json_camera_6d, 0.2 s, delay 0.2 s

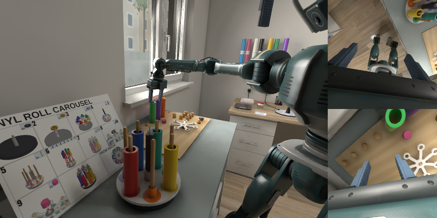R -50 -53 1001, -13 91 39, 77 -15 62, 58. L 213 -155 278, -4 96 29, -32 -28 90, 110. Base. Camera 426, 4 -96 -29
{"right": {"position": [-0.050, -0.053, 1.001], "rotation": [-0.625, -0.383, 0.681, 0.770, -0.154, 0.620], "gripper": 0.058}, "left": {"position": [0.213, -0.155, 0.278], "rotation": [-0.947, 0.057, -0.315, -0.318, -0.285, 0.904], "gripper": 0.110}, "base": [0.000, 0.000, 0.000]}

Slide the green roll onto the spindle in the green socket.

{"right": {"position": [-0.067, -0.065, 1.083], "rotation": [-0.489, -0.370, 0.790, 0.868, -0.113, 0.484], "gripper": 0.058}, "left": {"position": [0.213, -0.155, 0.278], "rotation": [-0.947, 0.057, -0.315, -0.318, -0.284, 0.905], "gripper": 0.110}, "base": [0.000, 0.000, 0.000]}
